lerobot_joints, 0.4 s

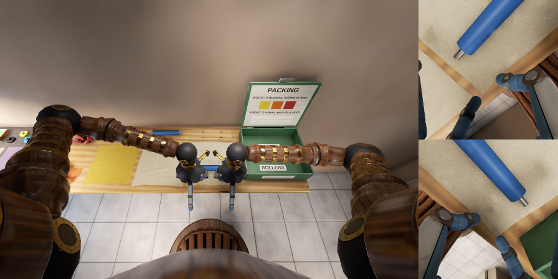R joints 51 61 -121 129 -131 87 -2, 403 -105 54, 0 0 -100, -1 -100 0, 44, tips 0 -32 179, 146 0 158, 0 31 179, -146 0 157. L joints 38 75 -126 128 -126 74 10, 404 85 54, 0 0 -100, -1 -100 0, 44, tips 0 32 179, 145 0 159, 0 -32 179, -146 0 157. Torso joints 460. Base. Head 0 56. Camera 107 0 872, 56 0 -83, 0 -100 0
{"right_j1.pos": 50.7, "right_j2.pos": 61.4, "right_j3.pos": -120.9, "right_j4.pos": 129.2, "right_j5.pos": -131.3, "right_j6.pos": 87.1, "right_j7.pos": -2.1, "right_grip.pos": 23, "right_thumb_x.pos": 0.0, "right_thumb_y.pos": -32.1, "right_thumb_z.pos": 179.0, "right_index_x.pos": 146.0, "right_index_y.pos": 0.0, "right_index_z.pos": 157.6, "right_middle_x.pos": 0.0, "right_middle_y.pos": 31.5, "right_middle_z.pos": 178.7, "right_ring_x.pos": -146.0, "right_ring_y.pos": 0.0, "right_ring_z.pos": 157.3, "left_j1.pos": 37.8, "left_j2.pos": 74.6, "left_j3.pos": -125.6, "left_j4.pos": 128.0, "left_j5.pos": -125.6, "left_j6.pos": 73.8, "left_j7.pos": 10.1, "left_grip.pos": 22, "left_thumb_x.pos": 0.0, "left_thumb_y.pos": 31.7, "left_thumb_z.pos": 178.9, "left_index_x.pos": 144.6, "left_index_y.pos": 0.1, "left_index_z.pos": 158.9, "left_middle_x.pos": -0.1, "left_middle_y.pos": -31.7, "left_middle_z.pos": 179.0, "left_ring_x.pos": -146.3, "left_ring_y.pos": 0.0, "left_ring_z.pos": 157.3, "t1.pos": 460.3, "forward.pos": 0.0, "left.pos": 0.0, "turn_left.pos": 0.0, "pan.pos": -0.1, "tilt.pos": 56.0}

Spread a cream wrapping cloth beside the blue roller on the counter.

{"right_j1.pos": 51.6, "right_j2.pos": 60.4, "right_j3.pos": -123.1, "right_j4.pos": 127.1, "right_j5.pos": -133.2, "right_j6.pos": 85.2, "right_j7.pos": -3.3, "right_grip.pos": 22, "right_thumb_x.pos": 0.0, "right_thumb_y.pos": -32.0, "right_thumb_z.pos": 179.0, "right_index_x.pos": 146.1, "right_index_y.pos": 0.0, "right_index_z.pos": 157.5, "right_middle_x.pos": 0.0, "right_middle_y.pos": 31.3, "right_middle_z.pos": 178.9, "right_ring_x.pos": -146.8, "right_ring_y.pos": 0.0, "right_ring_z.pos": 157.5, "left_j1.pos": 37.0, "left_j2.pos": 73.0, "left_j3.pos": -127.1, "left_j4.pos": 125.5, "left_j5.pos": -127.2, "left_j6.pos": 72.7, "left_j7.pos": 9.9, "left_grip.pos": 22, "left_thumb_x.pos": 0.0, "left_thumb_y.pos": 32.0, "left_thumb_z.pos": 178.4, "left_index_x.pos": 145.9, "left_index_y.pos": 0.1, "left_index_z.pos": 157.7, "left_middle_x.pos": -0.1, "left_middle_y.pos": -31.8, "left_middle_z.pos": 178.4, "left_ring_x.pos": -147.0, "left_ring_y.pos": 0.0, "left_ring_z.pos": 157.2, "t1.pos": 460.3, "forward.pos": 0.0, "left.pos": -0.1, "turn_left.pos": 0.0, "pan.pos": 0.0, "tilt.pos": 56.0}
